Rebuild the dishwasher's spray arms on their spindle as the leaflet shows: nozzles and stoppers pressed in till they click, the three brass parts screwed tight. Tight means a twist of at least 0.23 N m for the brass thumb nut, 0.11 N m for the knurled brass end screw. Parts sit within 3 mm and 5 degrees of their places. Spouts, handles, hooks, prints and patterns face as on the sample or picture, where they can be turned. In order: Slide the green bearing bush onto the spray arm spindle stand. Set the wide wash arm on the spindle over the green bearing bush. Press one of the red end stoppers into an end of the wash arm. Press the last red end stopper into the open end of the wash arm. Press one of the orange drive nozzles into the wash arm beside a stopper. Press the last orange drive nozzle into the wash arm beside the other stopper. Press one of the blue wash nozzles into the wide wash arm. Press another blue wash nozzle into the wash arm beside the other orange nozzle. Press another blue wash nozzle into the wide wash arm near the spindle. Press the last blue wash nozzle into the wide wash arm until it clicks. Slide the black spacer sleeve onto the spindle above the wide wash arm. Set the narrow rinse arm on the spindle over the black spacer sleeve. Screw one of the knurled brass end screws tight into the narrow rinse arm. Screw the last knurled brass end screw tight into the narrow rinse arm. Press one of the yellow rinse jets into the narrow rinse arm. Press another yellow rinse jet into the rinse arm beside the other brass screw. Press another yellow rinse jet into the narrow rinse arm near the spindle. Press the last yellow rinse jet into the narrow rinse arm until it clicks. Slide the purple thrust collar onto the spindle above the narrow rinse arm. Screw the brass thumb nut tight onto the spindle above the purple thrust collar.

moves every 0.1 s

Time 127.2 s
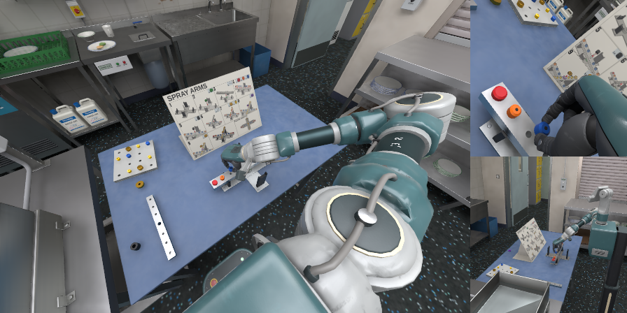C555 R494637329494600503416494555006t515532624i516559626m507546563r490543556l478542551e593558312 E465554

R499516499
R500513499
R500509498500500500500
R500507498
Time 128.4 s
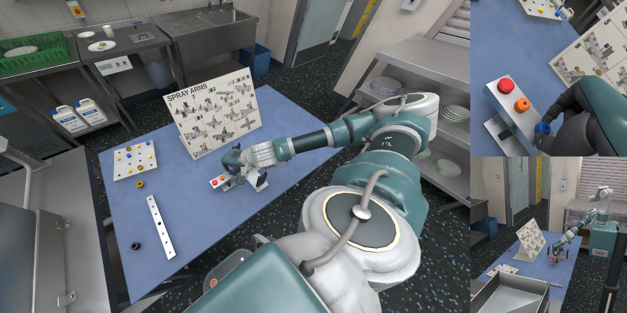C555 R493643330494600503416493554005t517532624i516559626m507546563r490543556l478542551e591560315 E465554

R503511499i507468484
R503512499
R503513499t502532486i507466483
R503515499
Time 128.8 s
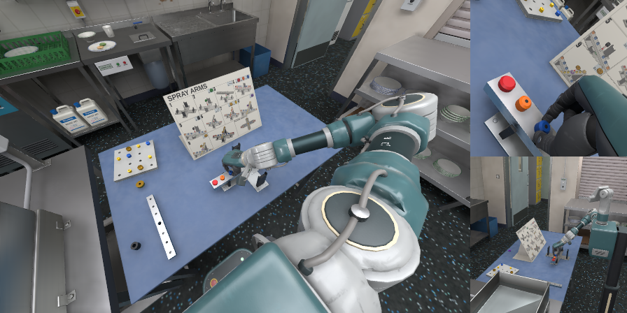C555 R494645330493600503416493554004t518534624i515560626m507546563r490543556l478542551e591561315 E465554

R503513500
R503514500
hold
hold
R502510500t501524491i505472488
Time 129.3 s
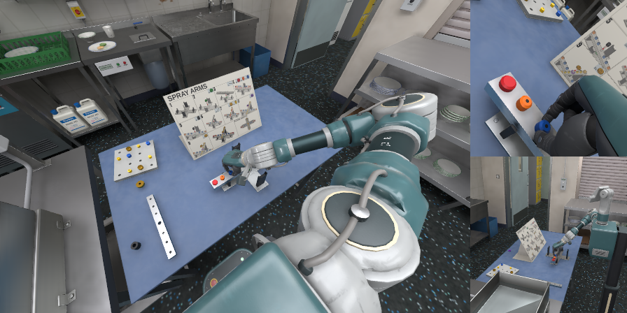C555 R494645330493600503416493554004t517534624i515561626m507546563r490543556l478542551e591561315 E465554

R500506500t500508497i501490497
R499503500t500499500i500501500
R499500499t500499500
R499499499t500499500i500502500
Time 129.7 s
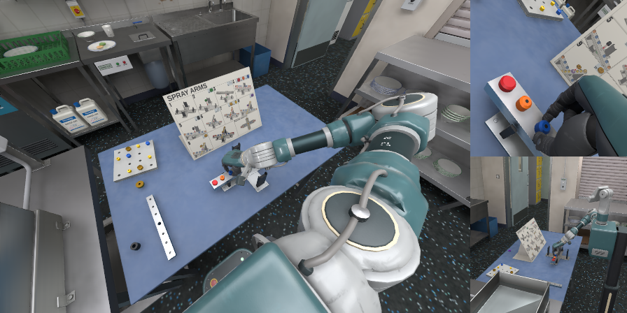C555 R494644329494600502416494555008t518532624i515563626m507546563r490543556l478542551e591560314 E465554

R498498499t500498500i500502500
R498497499t499495500i499506499m500500502r500499501l500499501
R499496498t498492500i499507499m500498506r500499504l500500503
R500494498t498494500i500504499m500499504l500499504
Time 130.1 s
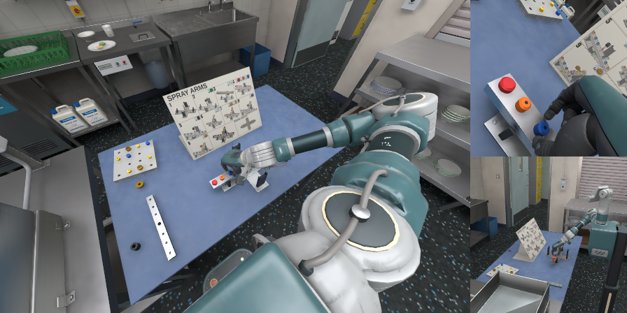C555 R493643329494600502416494555016t516526624i515569625m507544566r490542559l478542553e591560314 E465554

R500492498t498498501m500499506r500499507l501498506
R500489499i500499500m500501504l501498504
R499486499r500499505
R493486500500504500500t500501500i500499500m499500502r500500502l500500501
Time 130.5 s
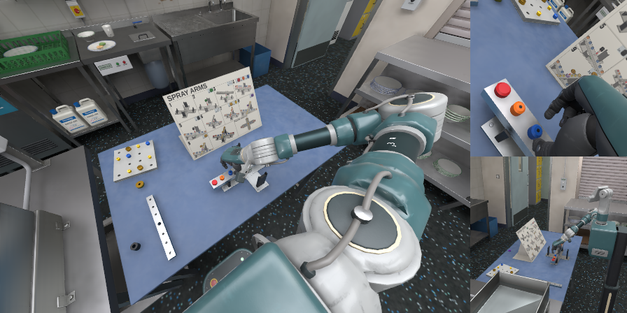C555 R493639329494600503416494554017t515525625i515569625m507545571r490541565l479540558e593559313 E465554

R486487502500508500500m499500502l500500501
R477489506500512499500r500500501e478502521
R471489508499516499500m500500502e467501528
R467488509499518499500l501499501e461502530
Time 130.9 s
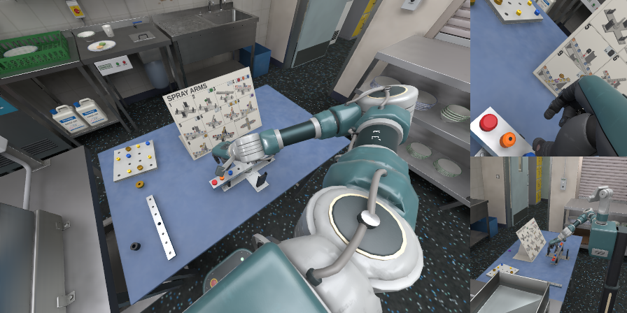C555 R483634332495600502429495570016t515525625i515569625m506544573r490540566l478540559e584560321 E465554

R466488509500518499500
R467489508500517499500
R470490507500516500500m500500501
R477492505500513500500
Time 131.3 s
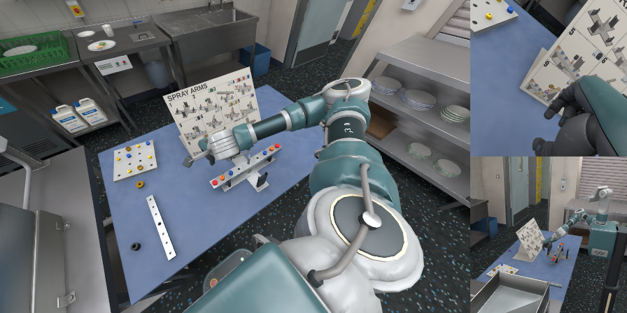C555 R472630336497600502445496584016t515526625i515569625m506544574r490540566l479539560e567561331 E465554

R484494503500509500500
R492497501
hold
hold
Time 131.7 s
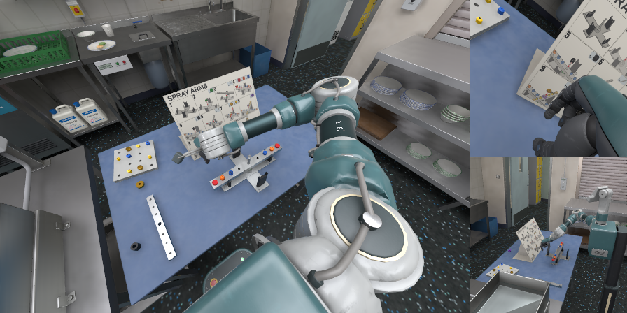C555 R468629337497600502452497588016t515526625i515569625m506544574r490540566l479539560e561562334 E465554

hold
B501497503
B504490512
B509480526
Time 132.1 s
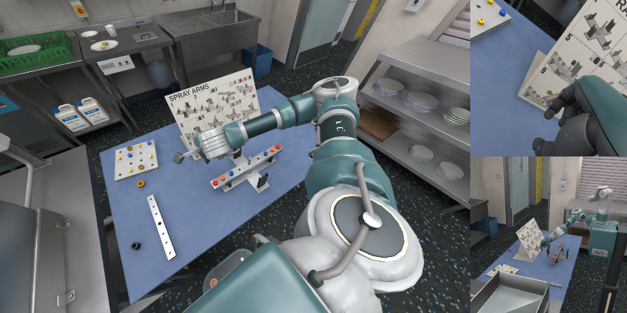C555 R468629338497600503452496588016t515526625i515569625m506544574r490540566l479539560e562562334 E465554

B515470539
B519462549
B522457555
B523455558
